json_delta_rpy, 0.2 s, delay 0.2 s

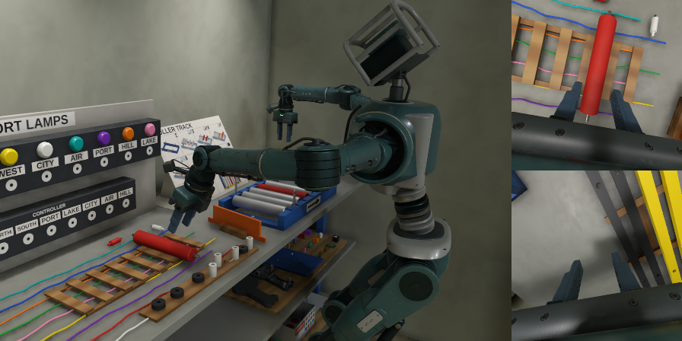R 528 -550 971, 0 0 -100, 90 -43 0, 44. L 488 417 920, 43 -7 -90, -16 -99 0, 44. Base. Camera -70 1342 1365, 35 -90 -27, -93 -37 4

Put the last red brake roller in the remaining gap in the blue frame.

{"left": {"position": {"x": 1.4, "y": 0.4, "z": -2.6}}}
